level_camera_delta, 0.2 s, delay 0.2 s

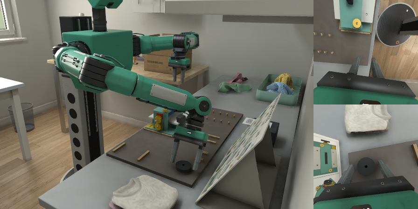R 99 504 749, -26 87 -43, -85 0 53, 77. L 122 361 1330, -1 100 0, -81 -1 58, 36. Base. Camera 546, 0 36 93, 100 -1 0

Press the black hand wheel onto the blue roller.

R500511500 L500500500500500500500 B500500500
